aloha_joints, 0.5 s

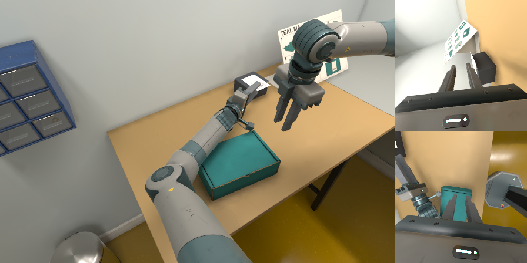R joints 92 28 -81 115 -90 97 -6, 543 -82 207, 11 1 -99, -99 -4 -11, 28. L joints 62 11 -80 63 24 9 -60, 825 -166 128, 54 -84 -2, 12 10 -99, 32. Torso joints 738. Base. Camera 143 303 692, 68 -20 -71, -34 -94 -6
[1.089, 0.194, -1.393, 1.097, 0.418, 0.165, -1.044, 0.25, 1.614, 0.495, -1.415, 2.011, -1.572, 1.700, -0.099, 0.22, 0.738, 0.000, 0.000, 0.000]

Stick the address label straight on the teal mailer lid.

[1.056, 0.140, -1.347, 1.074, 0.572, -0.018, -0.860, 0.19, 1.614, 0.495, -1.415, 2.010, -1.572, 1.700, -0.099, 0.22, 0.738, 0.000, 0.000, 0.000]
